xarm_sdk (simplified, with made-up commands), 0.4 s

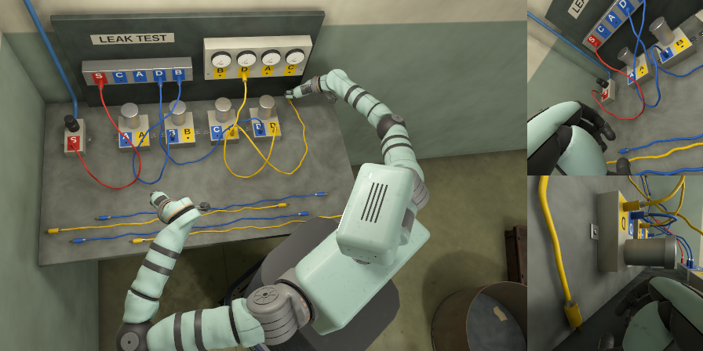R 592 -440 56, 61 -14 -78, 22 97 0, 14, tips 14 20 91, 14 58 91, 5 36 62. L 442 256 233, 1 10 -100, -100 1 -1, 15, tips 14 -20 91, 14 -58 91, 6 -37 63. Base. Camera 69 409 1340, 22 -37 -90, -66 -74 14
right.set_servo_cartesian([591.5, -440.5, 55.7, 179.7, 38.8, 166.9])
right.set_gripper_position(152)
right.move_thumb(14.3, 20.4, 90.7)
right.move_index(14.2, 58.4, 91.5)
right.move_middle(5.3, 36.5, 62.5)
left.set_servo_cartesian([441.6, 256.3, 233.2, -179.7, 5.5, -90.3])
left.set_gripper_position(154)
left.move_thumb(13.7, -20.3, 90.7)
left.move_index(14.1, -58.5, 91.5)
left.move_middle(5.6, -36.5, 62.7)
base.move(0.0, 0.0, 0.0)

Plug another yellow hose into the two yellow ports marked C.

right.set_servo_cartesian([590.9, -439.9, 42.3, 179.7, 38.8, 166.9])
right.set_gripper_position(154)
right.move_thumb(13.5, 20.7, 90.7)
right.move_index(13.8, 58.3, 91.4)
right.move_middle(5.2, 36.5, 62.2)
left.set_servo_cartesian([442.6, 256.5, 232.7, -179.7, 5.5, -90.4])
left.set_gripper_position(158)
left.move_thumb(13.8, -20.4, 90.8)
left.move_index(13.9, -58.7, 91.5)
left.move_middle(5.6, -36.6, 62.8)
